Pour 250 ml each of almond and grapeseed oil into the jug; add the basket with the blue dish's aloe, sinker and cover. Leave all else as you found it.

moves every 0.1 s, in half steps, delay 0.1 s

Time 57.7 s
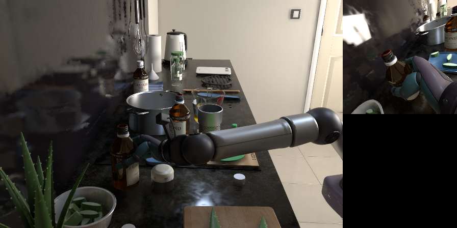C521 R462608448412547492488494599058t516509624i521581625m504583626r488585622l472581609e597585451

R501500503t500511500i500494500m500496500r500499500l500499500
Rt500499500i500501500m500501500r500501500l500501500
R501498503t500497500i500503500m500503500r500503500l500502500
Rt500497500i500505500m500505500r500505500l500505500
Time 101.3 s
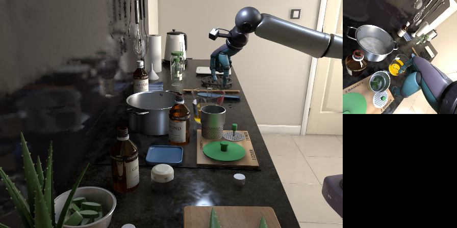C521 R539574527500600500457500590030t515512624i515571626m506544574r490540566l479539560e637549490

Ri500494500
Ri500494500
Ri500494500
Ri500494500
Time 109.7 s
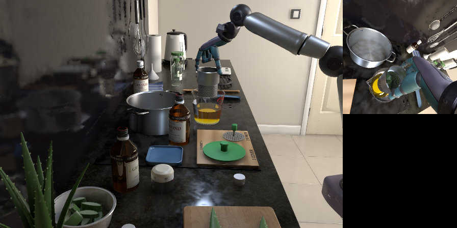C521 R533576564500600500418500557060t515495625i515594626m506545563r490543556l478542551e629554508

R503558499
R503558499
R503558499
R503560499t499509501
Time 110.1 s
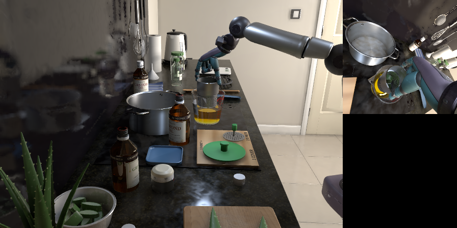C521 R533586564500600500418500557059t515495625i515594626m506545563r490543556l478542551e632553507

R504558499
R504548499
R503538499t499510501i500489501
R502530501
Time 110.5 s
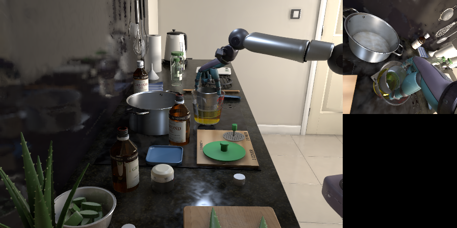C521 R533596564500600500418500557059t515496625i515594626m506545563r490543556l478542551e634552506

R502524501
R502514501
R503506499t500507501i500491501
Rt500502500i500497500
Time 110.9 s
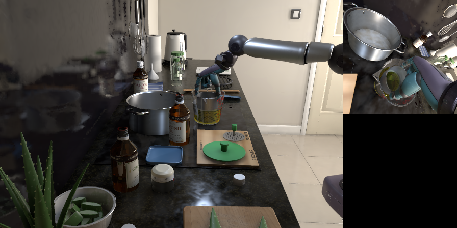C521 R533601564500600500418500557058t514496625i515594626m506545563r490543556l478542551e634552506

Rt500499500i500501500
Rt500498500i500503500
hold
hold
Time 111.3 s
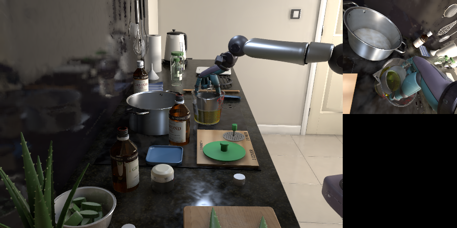C521 R533601564500600500418500557061t514494624i515596626m506545563r490543556l478542551e634552506

hold
hold
R503478499t500498499
R503458499
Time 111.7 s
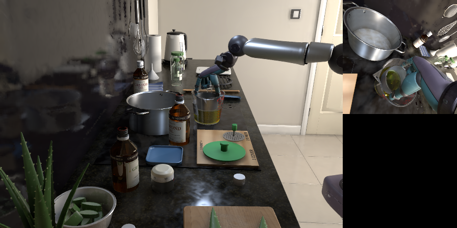C521 R533601564500600500418500557061t514495625i515597626m506545563r490543556l478542551e634552506

R508434490500496500500
R515426475500492500500t501500500i500502500m500499505r500498504l500498504
R528440442500480500500i500503500m500499506r500499504l500499503
R544464409500470500500t501508501i500495500m500499511r500498510l501497508
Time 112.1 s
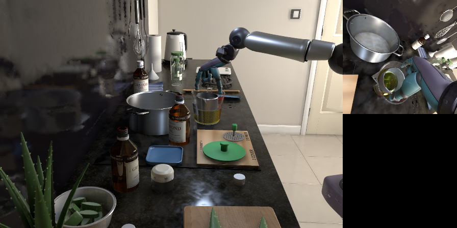C521 R534592563500600500417500556063t514493624i515598626m506545563r490542557l478542551e634552505

R554486385500462500500t500513501i500489500r500499507
R559496379500458500500t500512500l501499505
R559504379498458499500t500510499i500492499
R558514380498458499500t500509500i500490500
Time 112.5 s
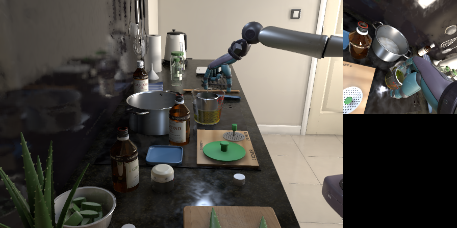C521 R542588546500600501408500539047t515504625i515589626m506544574r490540566l479539559e646548497

R553536389498462499500t500511500i500489500
R547558402500466500500t500511500i500488500
R536564426498474499500t500509500i500489500
R526554450498482499500t500508500i500494500
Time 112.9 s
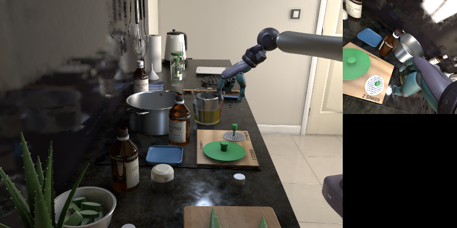C521 R551593527500600500401500516030t515516625i515577626m506544574r490540566l479539559e658546488

R515534474t500502500i500496500
R506516487500496500500t500503500
Rt501502499i501495499m500500499
Rt500500499i500499500m499500500
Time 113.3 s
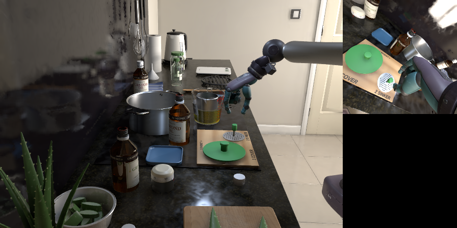C521 R554600520500600500400500508020t515522625i515570626m507544574r490540566l479539559e662546486

Rt500501500
Rm500500501
hold
hold
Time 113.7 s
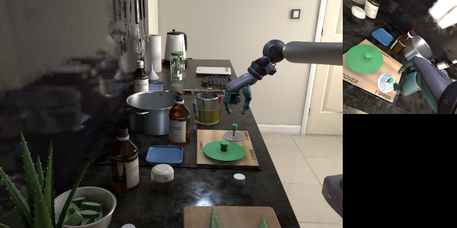C521 R554600520500600500400500508018t515523624i515569626m506544574r490540566l479539559e662546486

hold
hold
hold
R501500503
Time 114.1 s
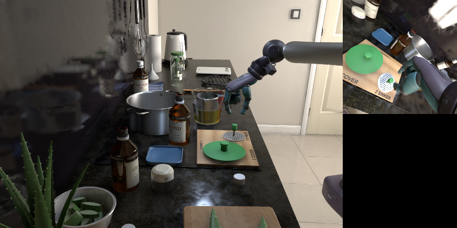C521 R554600520500600500400500508018t515524624i515569626m506544575r490540566l479539559e662546486

hold
hold
R499500502
hold
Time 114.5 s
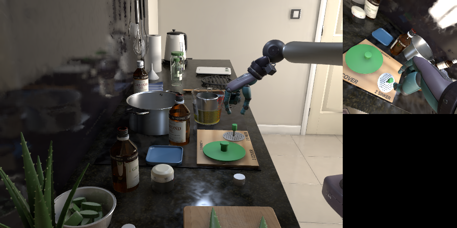C521 R554600520500600500400500508018t515524624i515569626m506544575r490540566l479539559e662546486

hold
hold
R502514501
R502528501
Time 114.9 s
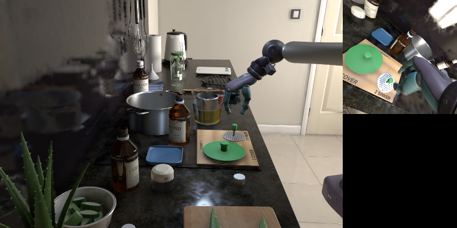C521 R553601520500600500400500508018t515524624i515570626m506544575r490540566l479539559e662546486

R502542501
R502546501
R502546501
R502542501
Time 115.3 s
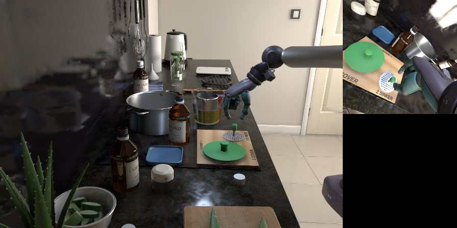C521 R554606520500600500400500508018t515524624i515570626m506544575r490540566l479539559e662546486

R502534501
R502530501
R502520501
hold
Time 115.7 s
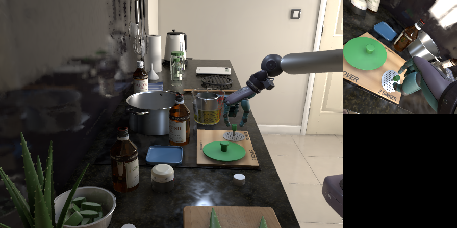C521 R554613520500600500400500508018t515524624i515570626m506544575r490540566l479539559e661546487

hold
Rt500505500i500494500
hold
Rt500505500i500494500
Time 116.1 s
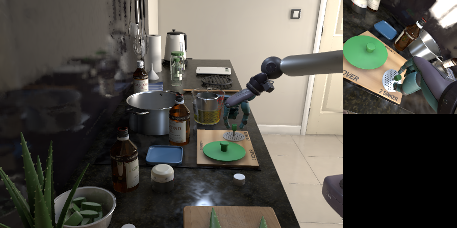C521 R554614520500600500400500508017t515524624i515569626m506544575r490540566l479539560e661546487

Rt500505500i501493500
Rt500504500i501494500
Rt500504500i500497500
Rt500501500i500496499
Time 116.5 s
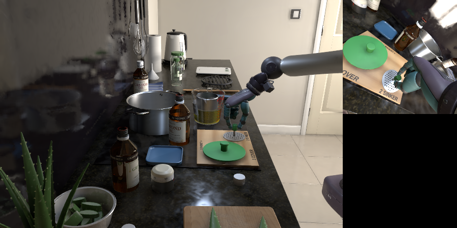C521 R554614520500600500400500508007t515530625i516561626m506544575r490540566l479539560e661546487

Rt500507498i501490497m500500498r500500499l500500499
Rt501513495i503484494m500500497r500500497l500500497
Rt501518494i503482493
Rm500500497r500500497
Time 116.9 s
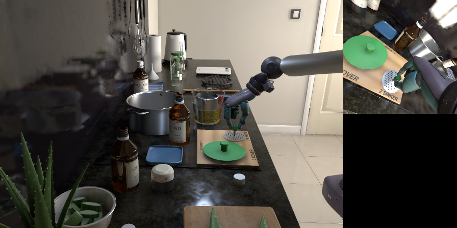C521 R554614520500600500400500508005t515531624i516559626m506544573r490540565l479539558e661546487

Rm500500497r500500497l501501498
Rt502518494m500500497l501501498
Rm500500497r500500497l501501498
Rm500500497r500500497l500500498
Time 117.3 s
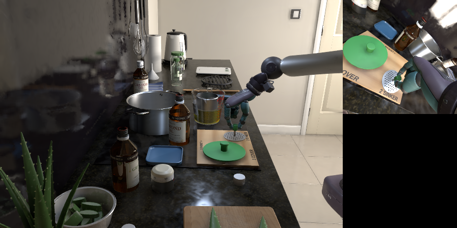C521 R554614520500600500400500508005t515531624i516558625m507544570r490540561l479540555e661546487

hold
R500498500m500500497r500501497l500500498
R500488500
R499470502
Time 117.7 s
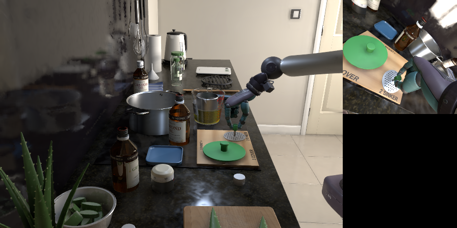C521 R554614520500600500400500508005t515531624i516559625m507544567r490541558l479540553e661546487

R498446506m500500497r499501499l500501499
R495424513500502500500
R492406523500504500500
R486392533500506500500m500501499r500501499l500501499
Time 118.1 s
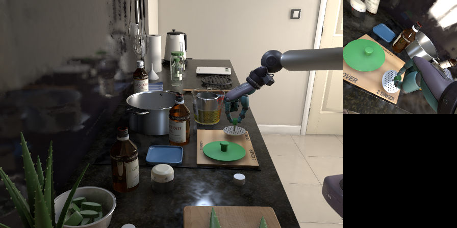C521 R553607521500600500400500509005t515531624i516559625m507544563r490542557l478541552e661546486

R482388545500508500500
R476390557500510500500
R470404574500512500500
R462428591500514500500
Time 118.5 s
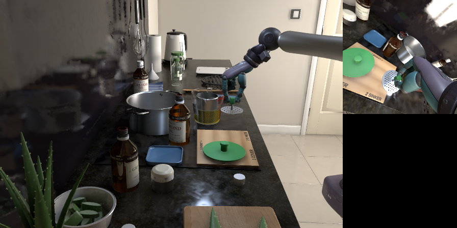C521 R550589527500600500401500513005t515532624i516559625m507545562r490542556l478542551e657546489

R455454605500518500500
R453478613500518500500e426518568
R451494616499520502500
R452508615499520502500
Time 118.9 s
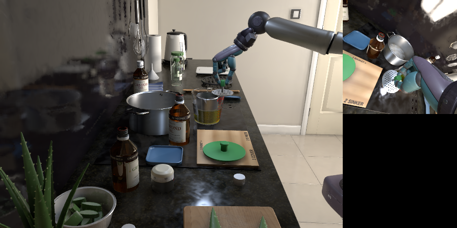C521 R543579544500600500402500522005t515532624i516559625m507545562r490543556l478542551e645548498

R457514601499518502500
R466518581500514500500
R480512552502508501500
R491506526502504501500
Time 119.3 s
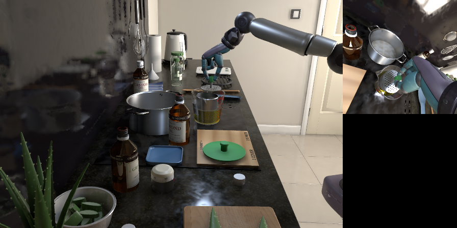C521 R535581562500600499405500532005t515532624i516559625m507545562r490543556l478542551e633553509

hold
hold
hold
hold
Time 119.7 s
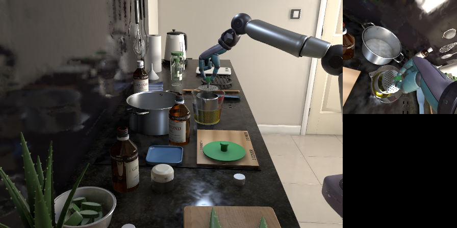C521 R534582565500600500406500534005t515532624i516559625m507545562r490543556l478542551e631554511

hold
hold
hold
hold
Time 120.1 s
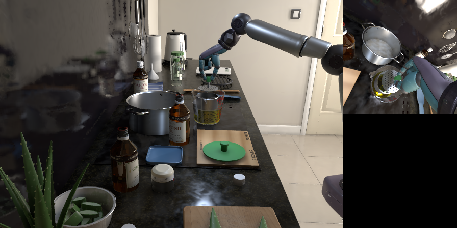C521 R534582565500600500406500534005t515532624i516559625m507545562r490543556l478542551e631554511

R505496498
hold
hold
hold
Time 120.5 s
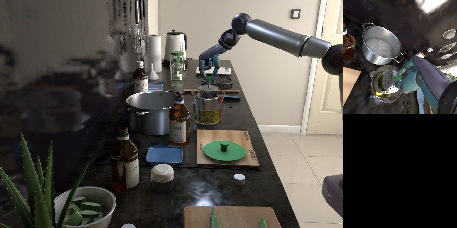C521 R534582565500600500406500534005t515532624i516559625m507545562r490543556l478542551e632554511

hold
R501514498497500501500t503518494i503484494r500501500
R501532498497500503500
R501550498
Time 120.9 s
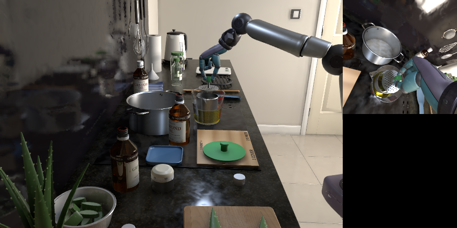C521 R534583565500600500406500534005t515532624i516559625m507545562r490543556l478542551e632554511

R503556499
R503558499
R503558499
R503550499
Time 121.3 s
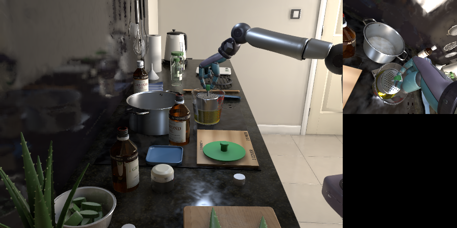C521 R533592564499600499406499534005t515532624i516559625m507545562r490543556l478542551e634553510

R503542499
R503530499
R503524499
R504514499
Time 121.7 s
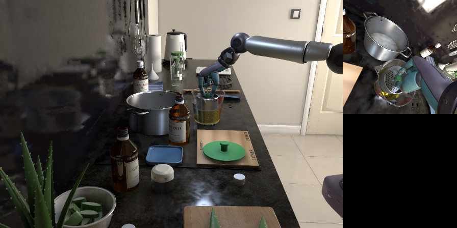C521 R533600564499600499406499534005t515532624i516559625m507545562r490543556l478542551e634553509

R502508501t502514496i501488496
Rt501505499i501496499
R503500499t500499500i500501500
Rt500497500i500503500
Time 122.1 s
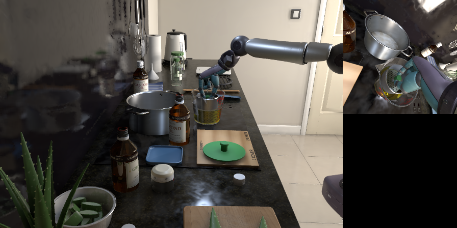C521 R533602564498600499406499534006t515531624i516559626m507545562r490543556l478542551e635553509

Rt500495500i500505500
Rt500493500i499508500m500499505r500498503l500498504
R502498501t500497500m500499504r500499503l500499503
Ri499504500m500498508r500498507l501498506
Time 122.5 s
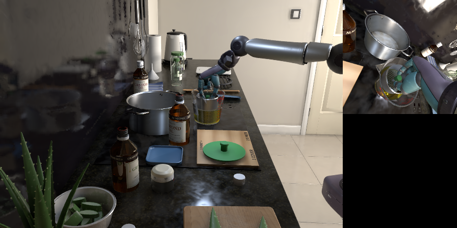C521 R534602564499600499406499534013t515526624i516564626m507545563r490543556l478542551e635553509

Rm499499507r500499503l501500503
Rr500500502l500500503
Rm500501503r500500502l500500502
Rm500500502
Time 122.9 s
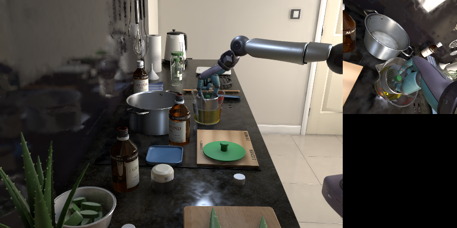C521 R534602564499600499406499534015t515525624i515569626m506543572r490541562l478540556e634553509

Rm500500502
Rr500500502l501500501
hold
R503488499
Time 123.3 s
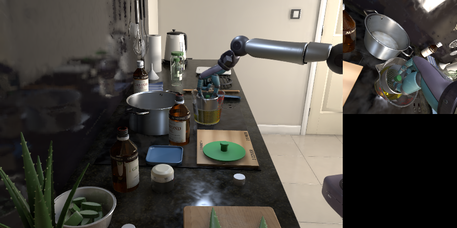C521 R534602564499600499406499534015t515526624i515569626m506543574r490541564l478540558e634553509

R503470499r500499501l500499501
R504446495t500492500i500507499r500499501
R503424491
R505420466500496500500i500506500
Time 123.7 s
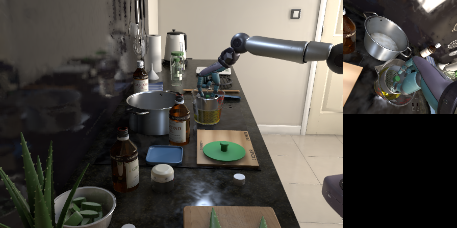C521 R534598564499600499406499534017t515524624i515570626m506543574r490540566l479539559e634553509

R508428429500492500500
R511446396500490500500
R513460377500488500500
R513476371500488500500
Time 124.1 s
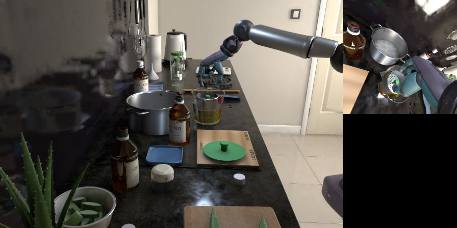C521 R534586555499600499405499531027t515518624i515576626m506543574r490540566l478539560e637551505

R513486369501486498500
R513494369501486498500
R513498369501486498500
R513502369500488500500
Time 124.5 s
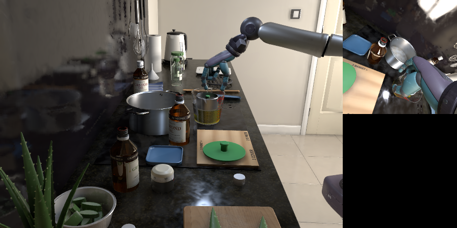C521 R536583533499600499403500523027t515518624i515576626m506543574r490540566l478539560e644548497

R513510371500488500500
R513524376500488500500
R513544384500488500500
R510564391500488500500
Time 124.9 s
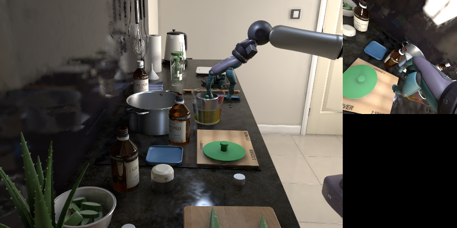C521 R538585511500600499401500516027t515518624i515576626m506543574r490540566l478539560e652547491

R510582404500490500500
R508582420500492500500
R508568441500494500500
R505546461
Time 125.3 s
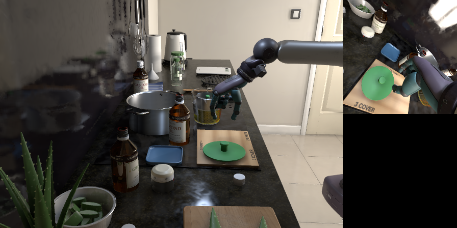C521 R540597494500600500401500510027t515518624i515576626m506543574r490540566l478539560e656546489

hold
R502508494
hold
hold
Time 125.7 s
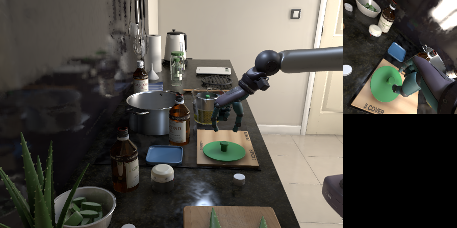C521 R540603489500600500400500509027t515518624i515576626m506543574r490540566l478539560e656546489

hold
hold
hold
hold
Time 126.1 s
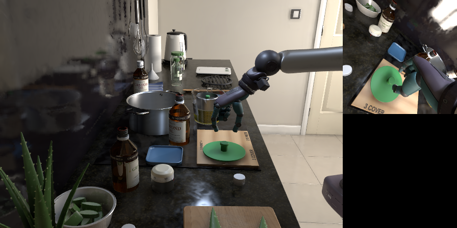C521 R540603489500600500400500509027t515518624i515576626m506543574r490540566l478539560e656546489

hold
R501500504
hold
hold
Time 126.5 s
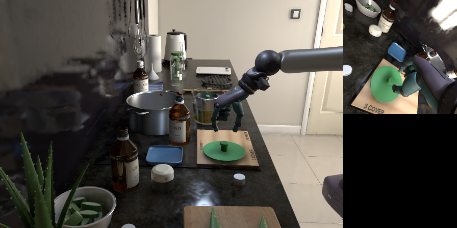C521 R540603489500600500400500508027t515518624i515576626m506543574r490540566l478539560e656546489

hold
R502514501
R502528501
R502542501
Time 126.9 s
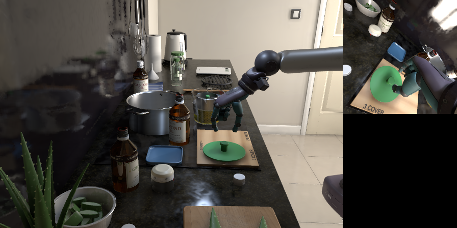C521 R540604489500600500400500509027t515518624i515576626m506543574r490540566l478539560e656546489

R502548501
R502546501
R502540501
R501534503
